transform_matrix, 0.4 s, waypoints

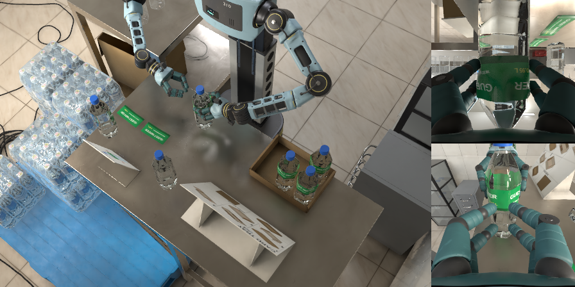R 376 -22 170, 1 97 -26, 100 -1 0, 16, tips 18 -16 131, 19 15 131, -19 16 131, -19 -16 131. L 374 90 158, -1 -87 -50, 100 -1 0, 64, tips 19 41 131, 19 -38 131, -19 -41 131, -19 47 131. Base. Camera 1164 836 1840, -35 -31 -88, -59 80 -5
right matrix: -0.001 1.000 0.007 0.376 0.259 -0.006 0.966 -0.022 0.966 0.002 -0.259 0.170; gripper: 0.016; thumb: 0.018 -0.016 0.131; index: 0.019 0.015 0.131; middle: -0.019 0.016 0.131; ring: -0.019 -0.016 0.131
left matrix: 0.005 1.000 -0.010 0.374 0.499 -0.011 -0.867 0.090 -0.867 -0.001 -0.499 0.158; gripper: 0.064; thumb: 0.019 0.041 0.131; index: 0.019 -0.038 0.131; middle: -0.019 -0.041 0.131; ring: -0.019 0.047 0.131
base: 0.000 0.000 0.000

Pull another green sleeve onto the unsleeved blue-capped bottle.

right matrix: -0.003 1.000 0.007 0.377 0.259 -0.006 0.966 -0.022 0.966 0.005 -0.259 0.170; index: 0.019 0.016 0.131; middle: -0.019 0.017 0.131; ring: -0.019 -0.017 0.131
left matrix: 0.003 1.000 -0.014 0.375 0.497 -0.013 -0.867 0.090 -0.867 -0.004 -0.497 0.157; gripper: 0.084; thumb: 0.019 0.052 0.131; index: 0.019 -0.052 0.131; middle: -0.019 -0.052 0.131; ring: -0.019 0.052 0.131
